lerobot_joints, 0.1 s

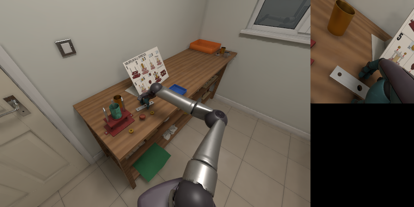R joints 45 87 95 84 -99 60 20, 676 36 15, -1 1 -100, 92 39 0, 53, tips 15 14 125, 24 79 125, 7 84 125, -10 41 64, -22 40 58. Torso joints 617. Base. Camera 22 131 648, 70 -19 -68, -26 -97 0
{"j1.pos": 44.6, "j2.pos": 87.2, "j3.pos": 95.3, "j4.pos": 84.2, "j5.pos": -99.1, "j6.pos": 60.4, "j7.pos": 19.6, "grip.pos": 55, "thumb_x.pos": 15.2, "thumb_y.pos": 13.8, "thumb_z.pos": 124.6, "index_x.pos": 23.6, "index_y.pos": 79.4, "index_z.pos": 125.5, "middle_x.pos": 6.5, "middle_y.pos": 84.1, "middle_z.pos": 124.6, "ring_x.pos": -10.1, "ring_y.pos": 41.1, "ring_z.pos": 63.6, "little_x.pos": -21.8, "little_y.pos": 39.6, "little_z.pos": 57.9, "t1.pos": 616.8, "forward.pos": 0.0, "left.pos": 0.0, "turn_left.pos": 0.0}

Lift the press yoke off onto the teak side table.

{"j1.pos": 46.1, "j2.pos": 85.5, "j3.pos": 96.9, "j4.pos": 86.9, "j5.pos": -100.6, "j6.pos": 59.6, "j7.pos": 22.7, "grip.pos": 52, "thumb_x.pos": 15.2, "thumb_y.pos": 15.6, "thumb_z.pos": 124.0, "index_x.pos": 23.6, "index_y.pos": 78.4, "index_z.pos": 125.5, "middle_x.pos": 6.5, "middle_y.pos": 81.1, "middle_z.pos": 125.6, "ring_x.pos": -10.1, "ring_y.pos": 40.1, "ring_z.pos": 66.6, "little_x.pos": -20.8, "little_y.pos": 38.6, "little_z.pos": 59.9, "t1.pos": 617.9, "forward.pos": 0.2, "left.pos": 0.0, "turn_left.pos": 0.0}
